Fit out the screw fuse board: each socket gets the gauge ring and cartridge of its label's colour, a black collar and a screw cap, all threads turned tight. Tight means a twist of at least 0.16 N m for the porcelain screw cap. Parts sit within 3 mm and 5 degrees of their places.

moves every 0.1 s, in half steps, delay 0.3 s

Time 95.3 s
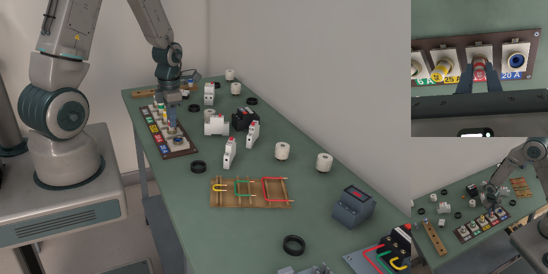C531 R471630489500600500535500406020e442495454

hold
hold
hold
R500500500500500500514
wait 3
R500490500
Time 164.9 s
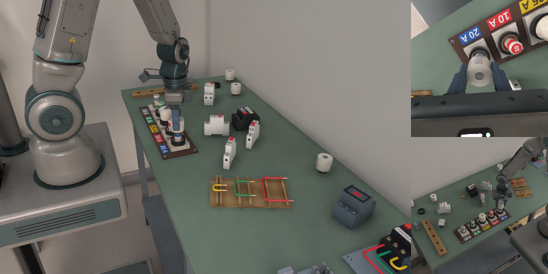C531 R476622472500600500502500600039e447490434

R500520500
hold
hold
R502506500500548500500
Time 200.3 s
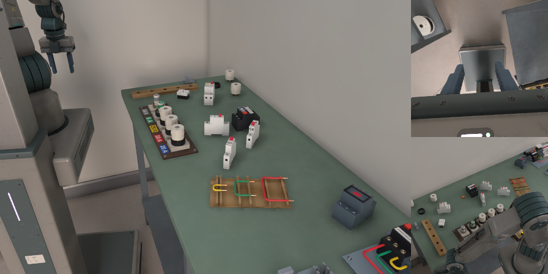C531 R362610560500600500599500514052e354488498

R503498497 B526501511
B516501506
hold
hold
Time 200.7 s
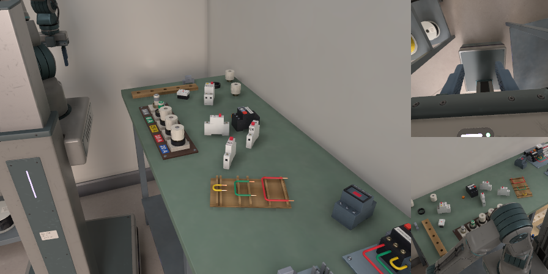C531 R350610577500600500598500521052e348488515

hold
hold
hold
hold
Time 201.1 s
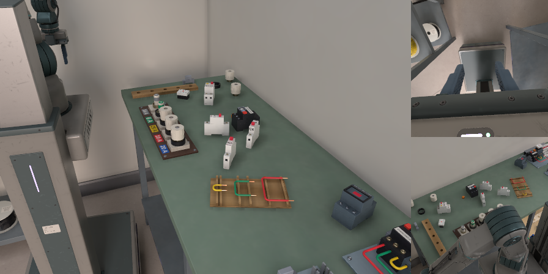C531 R349610580500600500598500522052e347488519

hold
hold
R530500505500520500510 B500500500
R560500510500542500500
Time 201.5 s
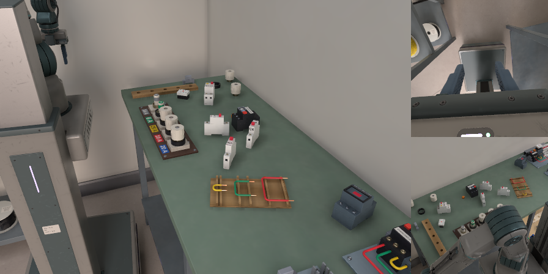C531 R349610580500600500598500522052e347488519

R590500514500560500500
R605500516500570500500
R613500518500578500500
R616500520500580500500
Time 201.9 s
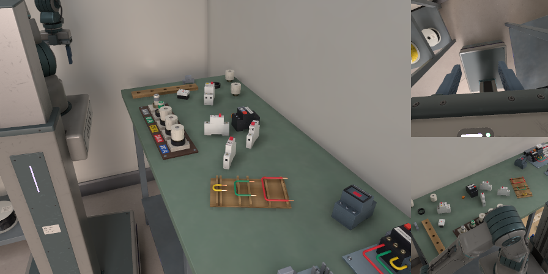C531 R355610581500600500600500509062e347489520

R616500520500578500500e499522556
R615500518500578500500
R613500518500576498500
R609500517500574498500
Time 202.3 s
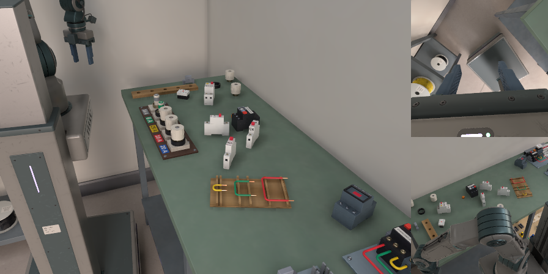C531 R377610585500600500590500457062e349491527

R590500514500560500500
R564500510500544500500
R534500504500522500500
R511500502
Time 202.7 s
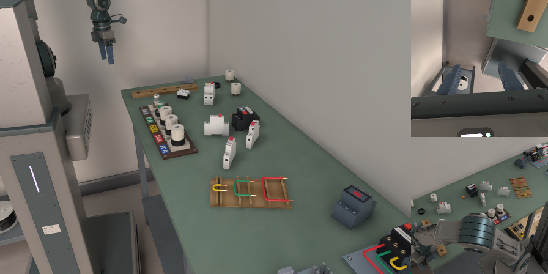C531 R400610588500600500554500416062e350496540

hold
hold
R527500502
R561500504
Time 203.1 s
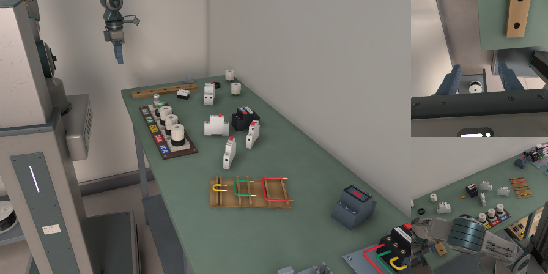C531 R409610589499600500536500407062e353499546

R592500507e545524541
R605500508e554528545
R612500506e564530545
R614500506e571532541
